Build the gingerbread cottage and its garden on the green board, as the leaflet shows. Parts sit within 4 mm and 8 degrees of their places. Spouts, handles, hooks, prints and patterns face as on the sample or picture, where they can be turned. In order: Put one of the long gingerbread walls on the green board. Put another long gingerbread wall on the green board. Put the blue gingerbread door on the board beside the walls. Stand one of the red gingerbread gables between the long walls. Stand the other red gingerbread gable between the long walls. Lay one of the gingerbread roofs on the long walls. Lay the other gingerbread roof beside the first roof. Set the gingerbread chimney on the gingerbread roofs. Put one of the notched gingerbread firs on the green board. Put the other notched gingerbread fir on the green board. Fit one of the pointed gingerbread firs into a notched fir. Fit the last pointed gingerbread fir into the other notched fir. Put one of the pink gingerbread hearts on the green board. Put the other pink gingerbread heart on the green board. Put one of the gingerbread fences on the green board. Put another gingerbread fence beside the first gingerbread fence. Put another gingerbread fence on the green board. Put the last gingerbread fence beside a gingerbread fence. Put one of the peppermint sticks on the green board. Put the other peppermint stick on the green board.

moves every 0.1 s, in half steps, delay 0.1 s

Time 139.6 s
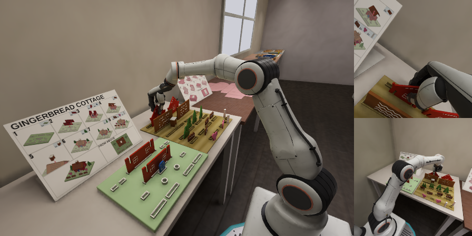C527 R464600471495600503417494556002t522556676i534579678m509579678r486557592l470556582e559531371

R501440494500498500500t501513496r500500496l501501496
R499426484500494500500m500493497r500500496l501501497
R498418461500484500500r500501496l501501497
R497420438500474500500r500501496l500501497
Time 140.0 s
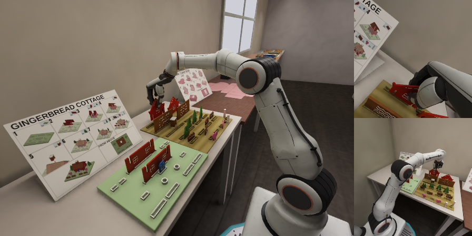C527 R464585467494600503414494551001t522556676i534579678m509579677r486557587l470557578e560529369

R496436423500468500500
R494454413498464500500r500501496l500501497
R495470409498462500500
R495480409498462500500r499501497l500501497
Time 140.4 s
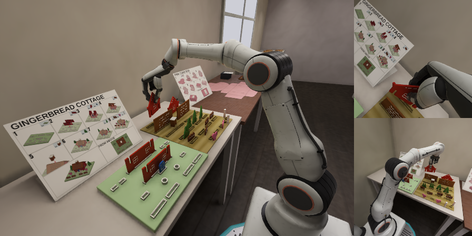C527 R463574449494600503404493527001t522556676i534579678m509579677r486559582l470559574e563525363

R493486409496462499500
R493492409496462501500r499502498
R495496409496462501500
R495498409498462500500
